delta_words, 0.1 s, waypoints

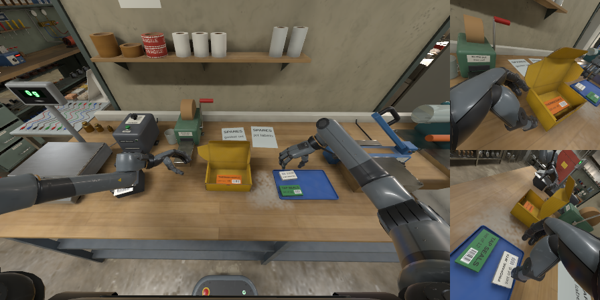R 320 570 450, -1 100 0, -100 -1 2, 63, tips 17 7 124, 27 86 124, 6 86 125, -16 86 121. L -186 544 428, 77 62 -19, -24 1 -97, 58, tips 16 -9 124, 27 -84 125, 6 -84 124, -16 -84 121. Base. Head 0 46. Camera 1536, 0 72 70, 100 0 0

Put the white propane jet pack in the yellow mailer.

R right 13 down 2 away 9 ccw 7 tipright 1 open 1t500500500i500501500r500500500 L near 1 tipleft 1 close 1t500500500i500499500m500500500r500499500 B501500500
